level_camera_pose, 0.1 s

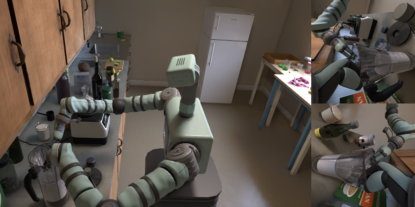R -427 749 858, -56 82 -12, 22 0 -98, 0, tips 14 38 103, 17 48 105, 4 48 105. L -397 750 719, -56 82 -12, 22 1 -98, 0, tips 14 -34 104, 18 -43 105, 6 -45 105. Base. Camera 1036, 4 50 87, 100 -7 0
R393687464444582488522500402000t500500500i500500500m500500500 L401687430444582488522501402000t500500500i500500500m500500500 B500500500

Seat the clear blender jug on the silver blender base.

R394680464444582488522500402000t504531479i499477488m500487493 L401681430444582488522500402000t505463476i496525485m499513492
